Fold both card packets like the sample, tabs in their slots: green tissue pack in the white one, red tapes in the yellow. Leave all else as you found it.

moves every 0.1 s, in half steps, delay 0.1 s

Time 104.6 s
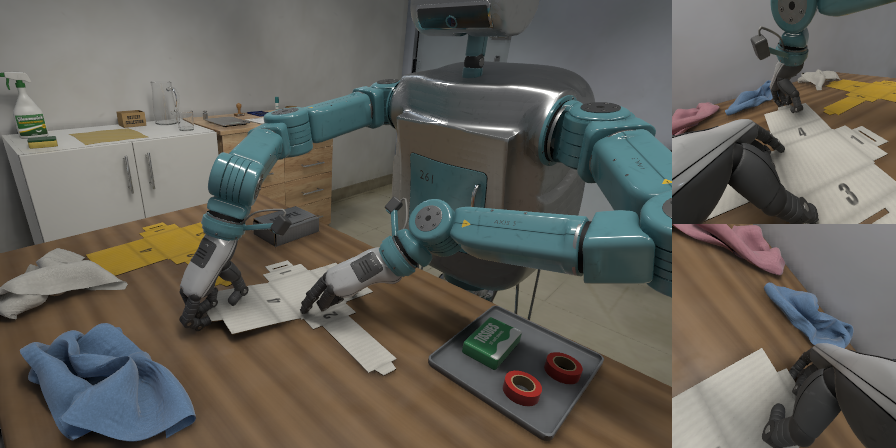C524 R458601384513597522436525427021t516522606i517572608m506544575e475543464 L501599393469584544582500557056t518502625i517405626m506456573e595544344

R501508503477500519500
R501510503472500521500t501499501
R502510501475500520500
R504506501481500516500i500499499
R507502505484500513500e487504523
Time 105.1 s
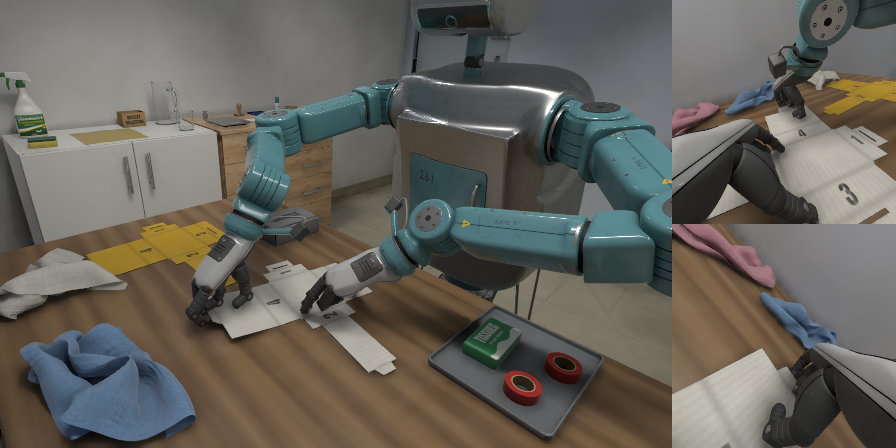C524 R458603384497600504434501425021t516522605i516574609m506544575e469546474 L501599393469584544582500557056t518502625i517405626m506456573e595544344

R510502506487500510500t501498502
R510502506491500507500t501497502i500498498
R512502507494500504500i501497498
R512504507497500503500t502496502i501496498
R512506507500500500500
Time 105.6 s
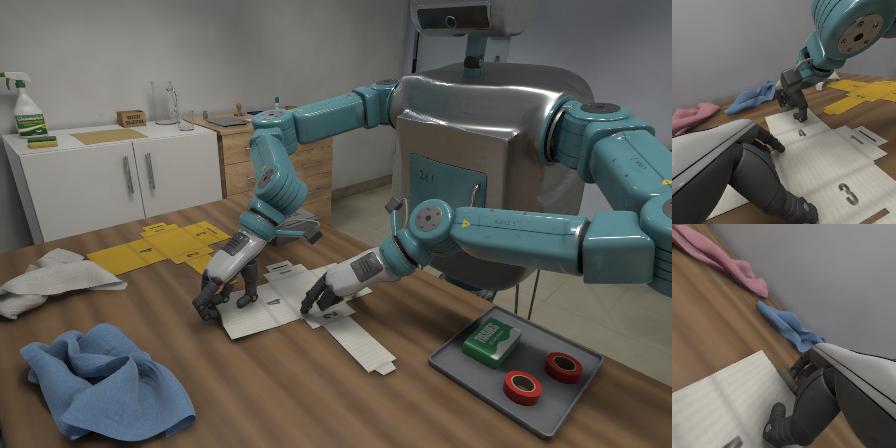C524 R460602385489599493435488425021t516523606i516575608m506544575e466547479 L501599393469584544582501557056t518502625i517405626m506456573e595545344

R512508507506500496500t501498501i501497499
R509506506509500493500t499503499i500496499m500500499
R505508504513500490500t499505498i500496499m500500497
R502506501513500490500
R500504500512498492500t500498500i500500501m500500501
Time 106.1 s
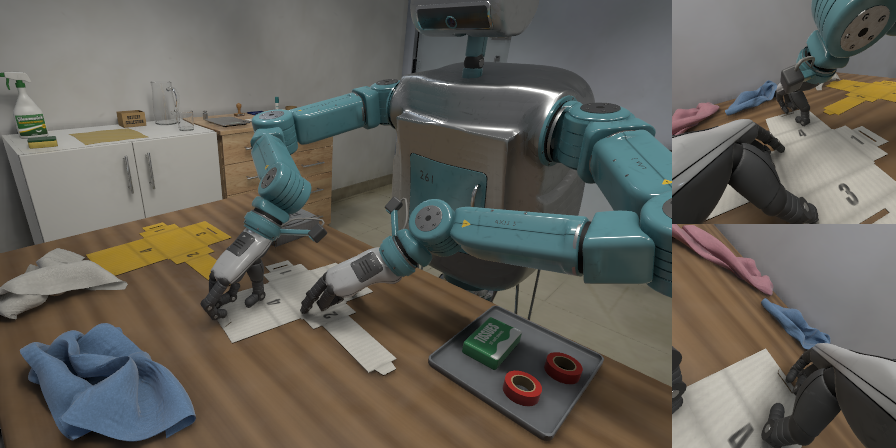C524 R463603387493600498434494425020t517523606i517572607m506544573e467547478 L501599393469584544582500557056t518502625i517405626m506456573e595545344

R500504500507498494500
R498504499501500498500
R493496495488500508500i500501502
R486488492481500516500t499497500i499505502
R473480498493500506500i499505501e492484510
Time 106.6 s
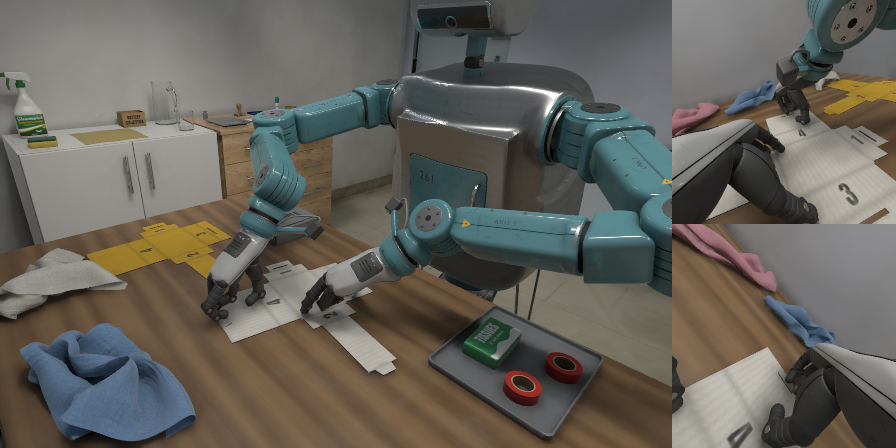C524 R462603387495600500435497424021t517521606i517572607m506544574e467547478 L501599393469584544582500557056t518502625i517405626m506456573e595545344

R463480507513500490500
R467484508524500482500t500496501i500503499
R479494509528500479500
R486500509528500477500
R487502510526500478500
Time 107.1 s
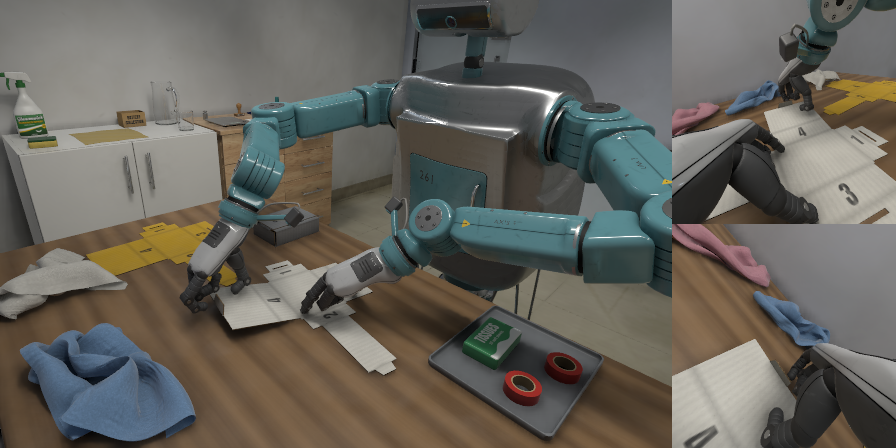C524 R456599389502600510435508425029t516516607i516578608m506544574e467542476 L501599393469584544582501557056t518502625i517405626m506456573e595545344

R492500503514500486500
hold
hold
R500502500
hold
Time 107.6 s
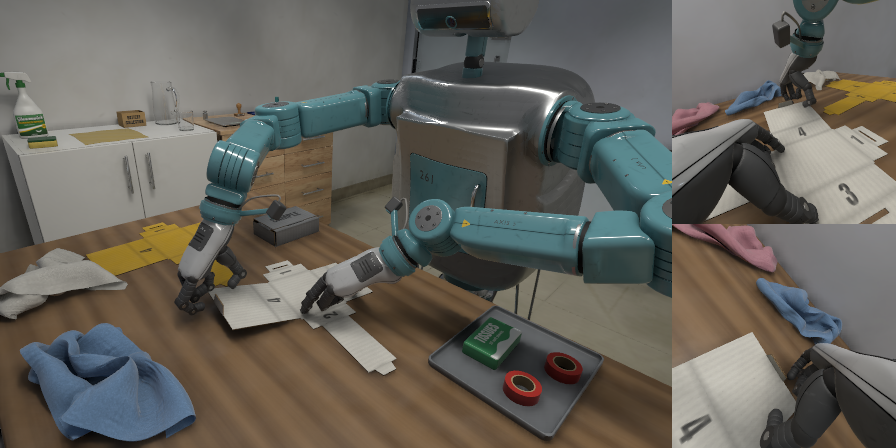C524 R455598390512597521437524427030t516516607i516579608m506544574e470541471 L501599393469584544582500557056t518502625i517405626m506456573e595545344

hold
R508512507502500501500
R516520513
R521518517502498501500
R523506518
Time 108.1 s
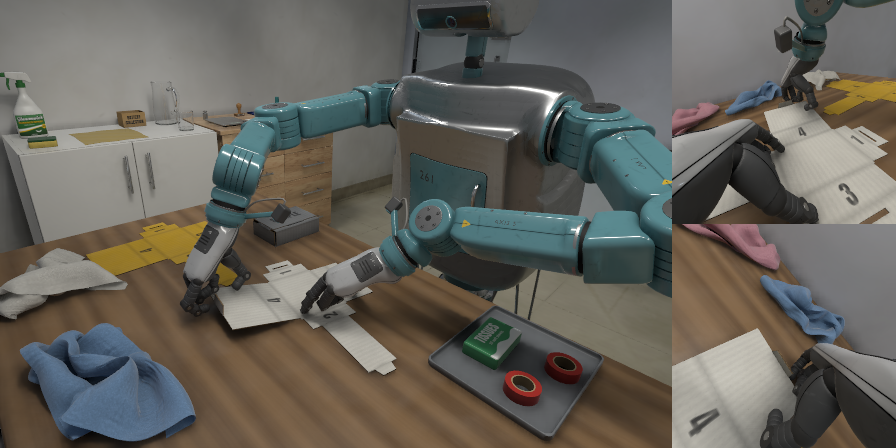C524 R457600392512597522436524427030t516516607i516579608m506544574e469542472 L501599393469584544582501557056t518502625i517405626m506456573e595545344

R522492515
R517476511
R521454512501500498500e491470512
R526438517i500497500e488460515
R536434523i500496499
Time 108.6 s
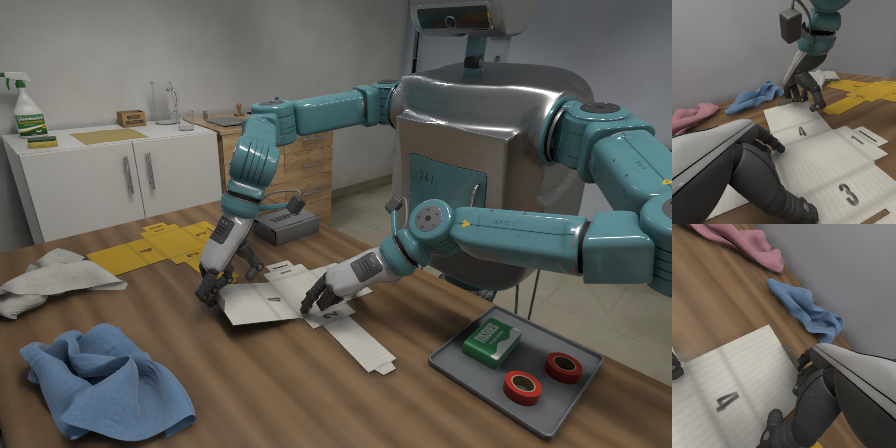C524 R462596395511597522437524426032t516516607i516581608m506544575e466540476 L501599393469584544582501557056t518502625i517406626m506456573e595544344

R545438528
R554446536i501493498
R565458543i502491497
R572478547501500498500i502489497
R573496550500500500500i502487496
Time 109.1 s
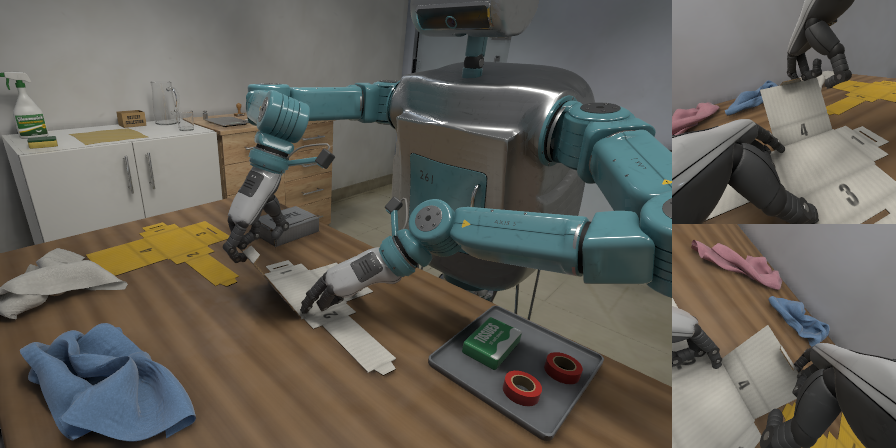C524 R473580403511597521436523426033t516516607i515586609m506542573e463531482 L501599393469584544582501557056t518502625i517406626m506456573e595545344

R573516550501498498500i503485495m500503503e493502519
R567536548501498498500i503484495m500504505
R556544539i501493498m500502503
R546546531i500497500m500500501
R532548521i500500501m500499499
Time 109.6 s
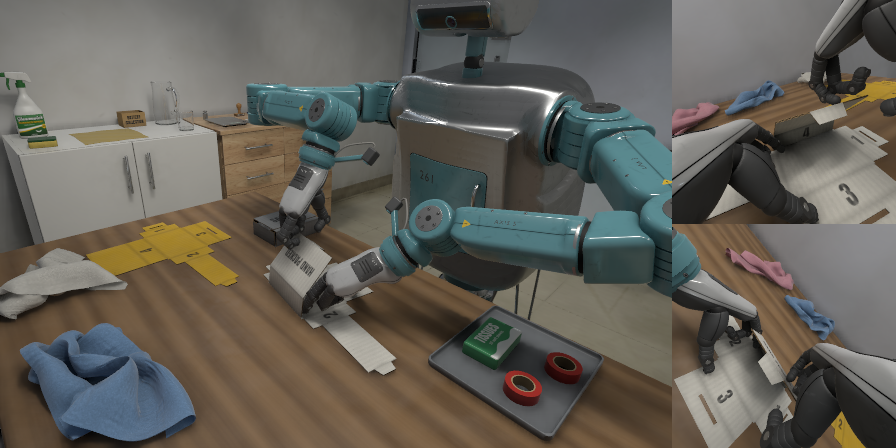C524 R491583415509598519436520426028t516516607i517572605m506545575e462533486 L501599393469584544582501557056t518502625i517405626m506456573e595545344

R516548513i499502502
R505544504i499504502
R498536499i499504502
R497522497i499505501
R495504496i499505501
